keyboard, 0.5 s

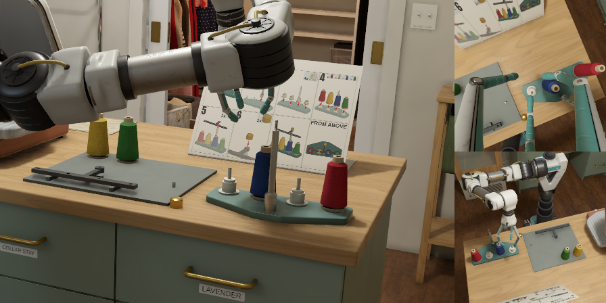R 60 320 1625, 21 95 22, 31 15 -94, 60, tips 0 -37 199, 32 18 199, -31 18 199. Base. Camera 1414, 1 25 97, 100 -6 0

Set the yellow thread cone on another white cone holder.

> a100 w64 q11
